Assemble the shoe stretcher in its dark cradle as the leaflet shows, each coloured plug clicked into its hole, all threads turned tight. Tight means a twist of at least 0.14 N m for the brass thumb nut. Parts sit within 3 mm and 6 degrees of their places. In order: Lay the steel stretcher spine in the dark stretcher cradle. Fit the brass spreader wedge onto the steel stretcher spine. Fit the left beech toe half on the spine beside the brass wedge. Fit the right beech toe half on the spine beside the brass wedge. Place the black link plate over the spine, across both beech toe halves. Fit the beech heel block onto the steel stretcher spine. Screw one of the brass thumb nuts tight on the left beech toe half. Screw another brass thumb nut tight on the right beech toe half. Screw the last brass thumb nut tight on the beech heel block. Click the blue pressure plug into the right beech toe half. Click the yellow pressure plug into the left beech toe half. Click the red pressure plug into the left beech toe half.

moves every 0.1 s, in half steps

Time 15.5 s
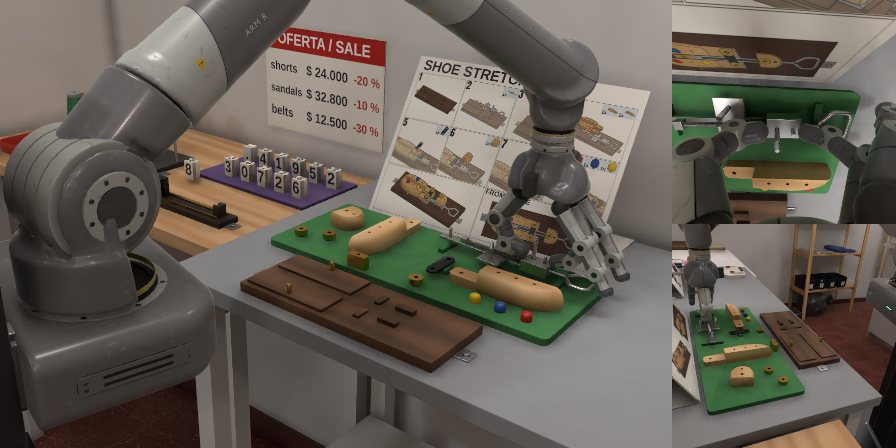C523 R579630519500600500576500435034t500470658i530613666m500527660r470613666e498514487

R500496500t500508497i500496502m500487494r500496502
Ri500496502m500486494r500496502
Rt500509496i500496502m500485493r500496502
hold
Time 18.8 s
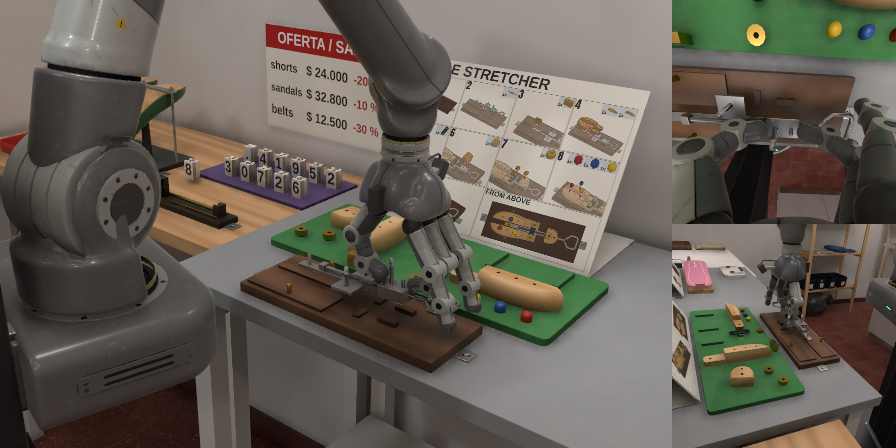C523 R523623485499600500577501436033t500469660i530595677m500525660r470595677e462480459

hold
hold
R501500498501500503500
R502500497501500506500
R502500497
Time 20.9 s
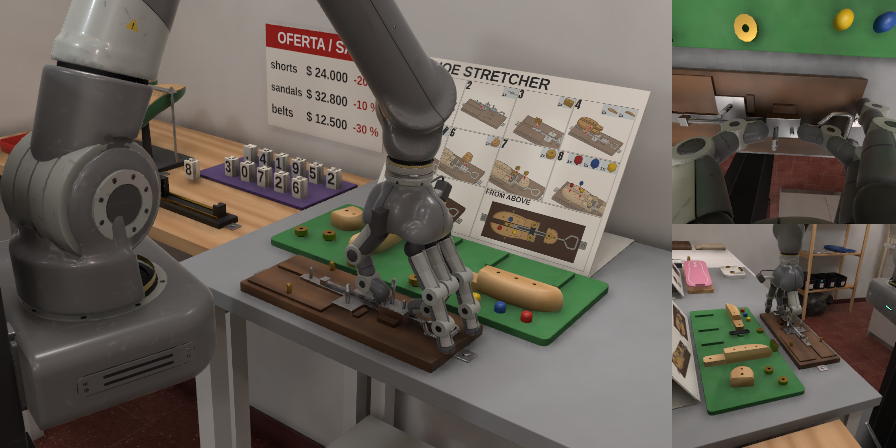C523 R523630484497600500576503435033t500470659i530595676m500526661r470595676e467483463

hold
R500500500501500503500
hold
hold
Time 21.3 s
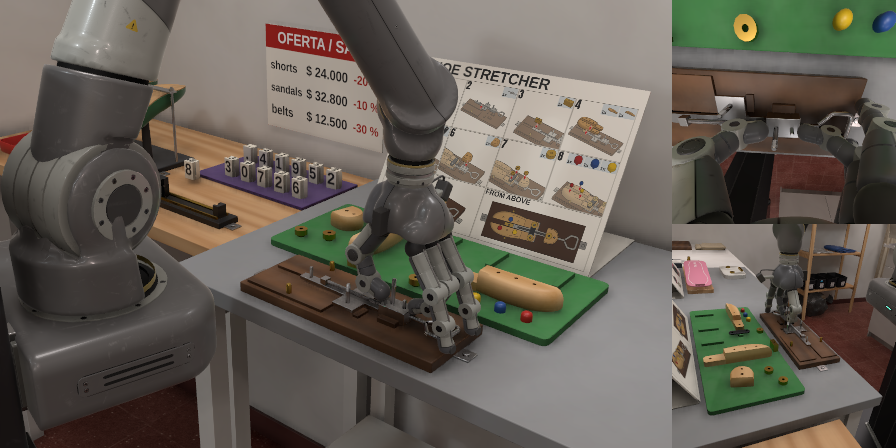C523 R523630484496600501576503435033t500470659i530595676m500526661r470595676e467483463

R500500500t500512494m500485494
Rt500504498m500495498
Rt500499500m500501500
Rt500497500m500502500
Rt500496500m500504500
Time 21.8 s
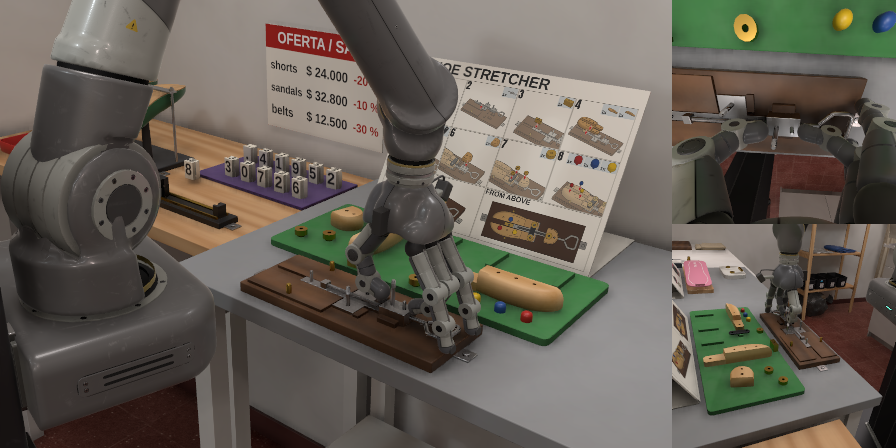C523 R523629484496600501576503435034t500469659i530595676m500526661r470595676e467483463

Rt500495500i500502499m500505500r500502499
Rt500497499i500507496r500515491
Rt500499499i500522486m500502499r500519489
R500498500t500501499i500521487r500519488
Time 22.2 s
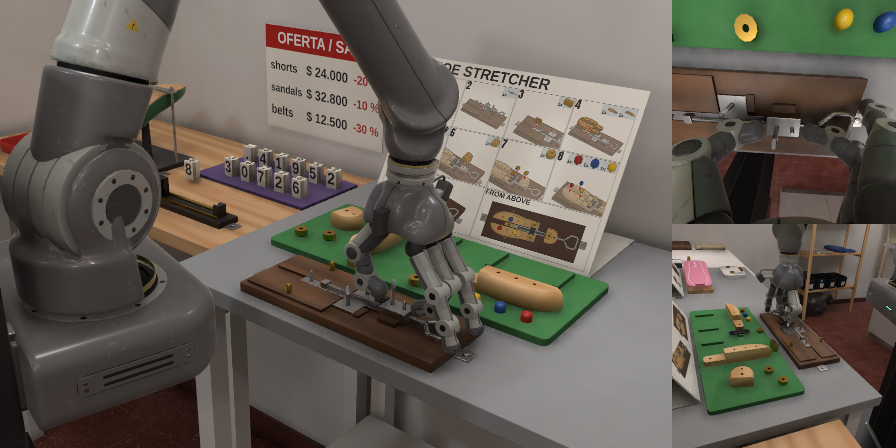C523 R523630484496600501576504435042t500465658i530602672m500531661r470606670e468483463

R500486500500500500500i500518488r500517488
R499470502499500497500t500502500i500513490m500499500r500513490
R494446513502500497500t500505499i500506495m500494498r500507495
R489434533506500494500t500504500i500505496m500496500r500504497
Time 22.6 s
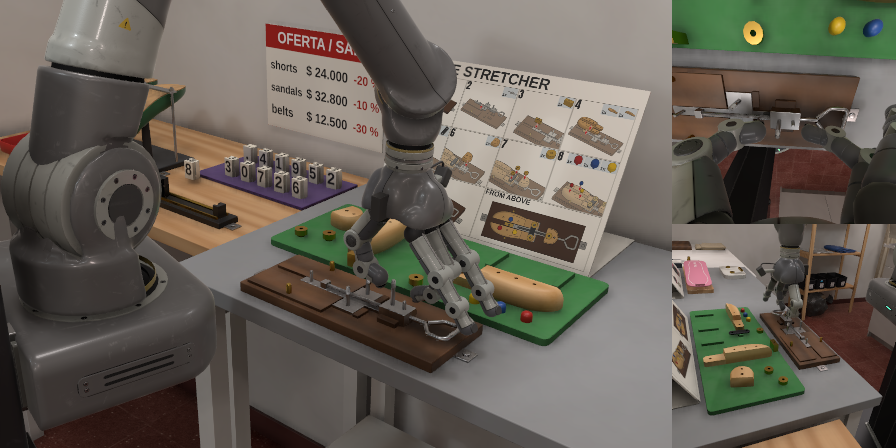C523 R523623485497600502576503435039t500467658i530622659m500530660r470624658e463481459

R479450565511500486500t500505499i500499501m500493498r500499501
R468476593516500482500t500499500i500501499m500500501r500501499
R464494607518498478500t500502499i500497502m500495498r500499501
R462502606520498479500t500499500i500502498m500502501r500501499
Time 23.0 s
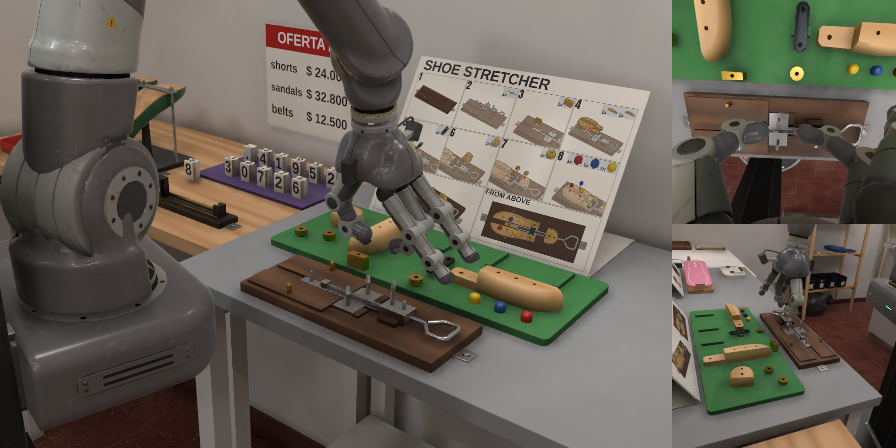C523 R517616503510599512577500436032t500470657i530623658m500525659r470624658e454477454

R466508597520500479500
R471516581518500483500
R480518556512498489500
R490516531507498493500
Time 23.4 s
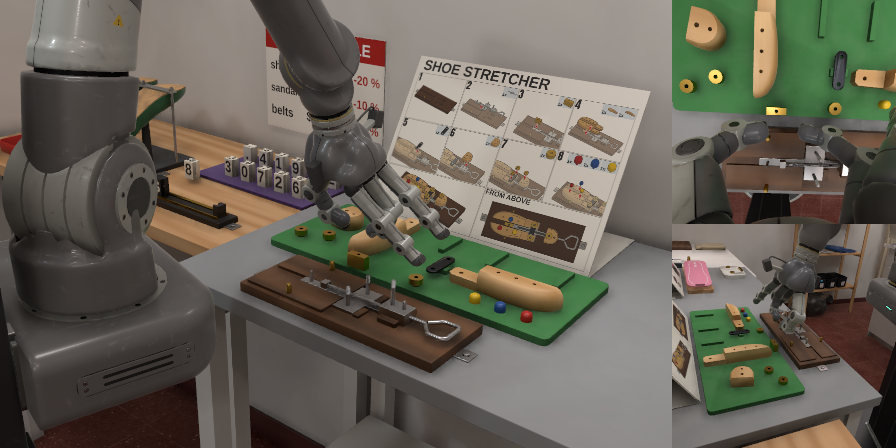C523 R511619521522595523577498436034t500470657i530624657m500527660r470623658e451478458

R495508511r500502498
R498502503503500499500
R500500500
hold
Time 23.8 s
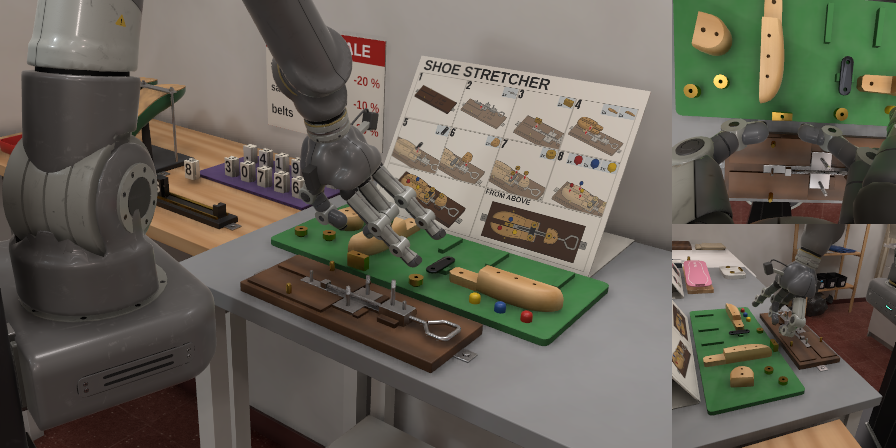C523 R510620523523594525577498436034t500470657i530624657m500527660r470623659e451478459

hold
R503504502
R507512507
R510526511
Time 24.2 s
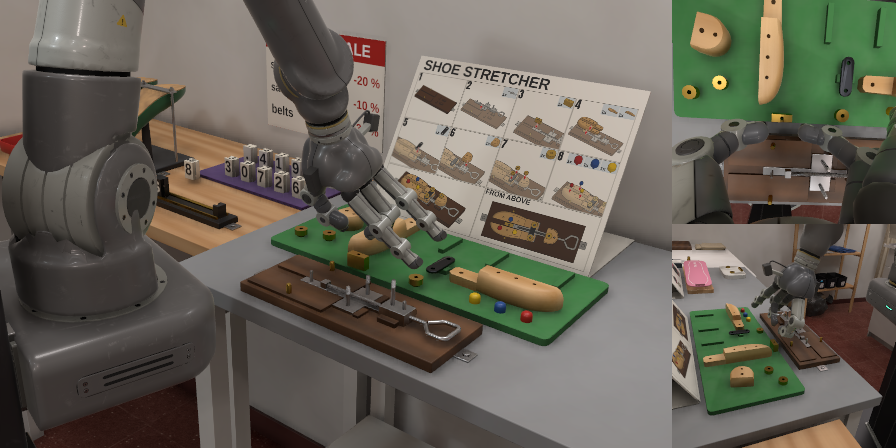C523 R511621523523594525577498436034t500470657i530624657m500527660r470623659e452479461

R510534511
R508538505
R503534502
R500524500
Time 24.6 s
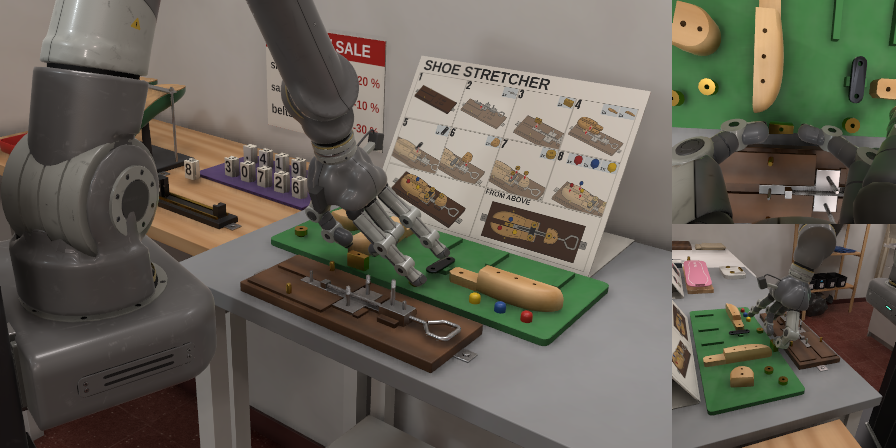C523 R513629525523594525577498436034t500470657i530625657m500527660r470623659e458482468

R500514500t500505500m500495500r500502498
R500506500
R500504500m500495500
Rt500498500m500495500
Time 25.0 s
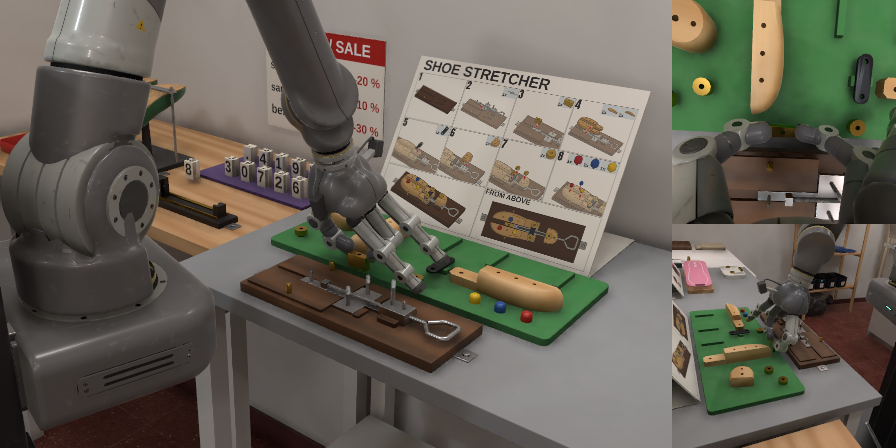C523 R513631525523594525577498436026t500473657i530625657m500523660r470622659e459483469

Rt500499500m500499499
Rt500501499i500497503m500496498r500501499
Ri500494505r500498501
Rt500503499i500493506m500496498r500497502
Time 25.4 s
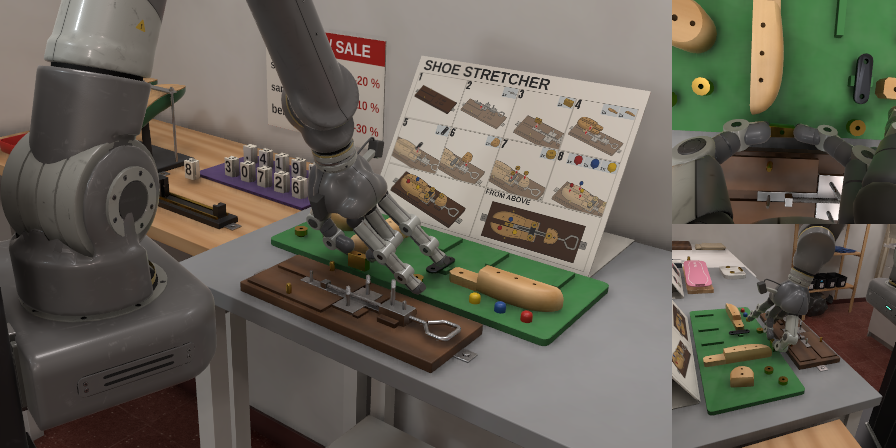C523 R513631525523594525577498436026t500473657i530623659m500522659r470620661e459483469

Ri500492506m500496499r500498502
R500498500t500503500i500492506
R500488500i500493505r500502498
R498474499500496500500m500496499
